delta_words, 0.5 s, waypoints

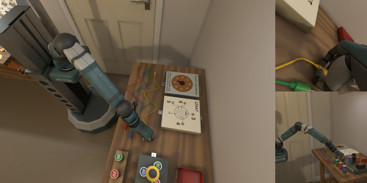R 0 758 174, -6 99 -15, 84 -3 -54, 0, tips 18 36 105, 19 55 108, 7 44 69. Base. Camera 1556, -5 85 52, 100 5 0

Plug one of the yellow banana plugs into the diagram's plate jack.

R right 18 up 51 away 6 tipaway 3 cw 6 tipright 6t502517491i504480486m500500495 B500500500
